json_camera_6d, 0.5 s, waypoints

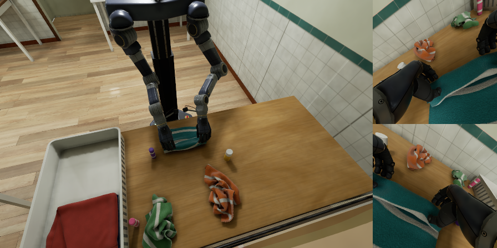R -83 124 1004, 21 65 73, 26 68 -68, 34, tips 14 21 125, 21 69 126, 4 69 126, -13 70 121, -28 72 109. L 79 89 1029, -12 72 68, -26 -69 68, 25, tips 15 -30 124, 21 -70 125, 4 -70 125, -12 -68 121, -28 -70 109. Base. Camera 1733, -1 -59 -80
{"right": {"position": [-0.083, 0.124, 1.004], "rotation": [0.942, -0.334, 0.022, 0.258, 0.685, -0.681], "gripper": 0.034, "thumb": [0.014, 0.021, 0.125], "index": [0.021, 0.069, 0.126], "middle": [0.004, 0.069, 0.126], "ring": [-0.013, 0.070, 0.121], "little": [-0.028, 0.072, 0.109]}, "left": {"position": [0.079, 0.089, 1.029], "rotation": [-0.958, 0.101, -0.270, -0.263, -0.687, 0.677], "gripper": 0.025, "thumb": [0.015, -0.030, 0.124], "index": [0.021, -0.070, 0.125], "middle": [0.004, -0.070, 0.125], "ring": [-0.012, -0.068, 0.121], "little": [-0.028, -0.070, 0.109]}, "base": [0.000, 0.000, 0.000]}

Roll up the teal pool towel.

{"right": {"position": [-0.095, 0.076, 1.018], "rotation": [0.949, -0.315, 0.011, 0.261, 0.766, -0.587], "gripper": 0.030, "thumb": [0.015, 0.023, 0.125], "index": [0.021, 0.070, 0.125], "middle": [0.004, 0.070, 0.125], "ring": [-0.013, 0.069, 0.122], "little": [-0.028, 0.071, 0.109]}, "left": {"position": [0.066, 0.041, 1.042], "rotation": [-0.954, 0.111, -0.278, -0.259, -0.771, 0.581], "gripper": 0.029, "thumb": [0.015, -0.025, 0.124], "index": [0.021, -0.069, 0.125], "middle": [0.004, -0.069, 0.125], "ring": [-0.012, -0.069, 0.121], "little": [-0.028, -0.072, 0.109]}, "base": [0.000, 0.000, 0.000]}
